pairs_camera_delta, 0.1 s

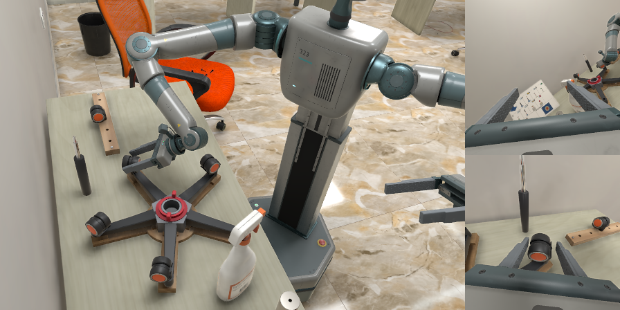R -349 21 1378, -89 28 37, 8 -68 73, 72. L 372 100 859, -99 9 -12, -15 -33 93, 128. Base. Camera 1092, 9 -72 -68

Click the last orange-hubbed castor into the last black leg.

R: position x=-8 y=-18 z=-18 rotation rx=-0.1 ry=+1.4 rz=+1.4 | L: position x=+0 y=+1 z=+0 rotation rx=-0.1 ry=+0.0 rz=+0.0 | base forward=+0 left=+0 turn_left=+0.0
